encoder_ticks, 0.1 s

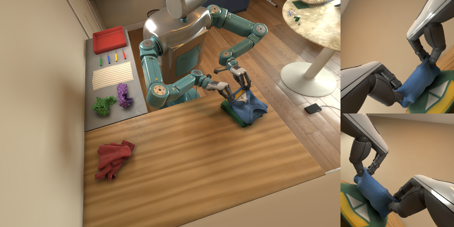R joints 102 32 -112 130 -16 -88 103, 570 -51 97, 74 14 -66, 63 18 75, 0, tips 21 35 125, 22 52 126, 3 49 126. L joints 86 37 -96 131 -21 -83 90, 572 63 98, 74 -13 -66, -63 17 -75, 2, tips 9 -34 124, 21 -48 125, 2 -54 128. Torso joints 151. Base. Camera 858 -570 818, -49 25 -83, 60 79 -12
3204,2409,773,3524,1868,1049,3225,0,21,35,125,22,52,126,3,49,126,3026,2470,959,3534,1814,1108,3067,2,9,-34,124,21,-48,125,2,-54,128,151,0,0,2048

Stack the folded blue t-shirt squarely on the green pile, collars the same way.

3175,2402,750,3530,1828,1022,3233,0,20,75,103,17,22,110,6,34,117,2996,2467,934,3538,1768,1092,3078,0,20,-76,103,17,-21,109,6,-34,116,150,0,0,2048
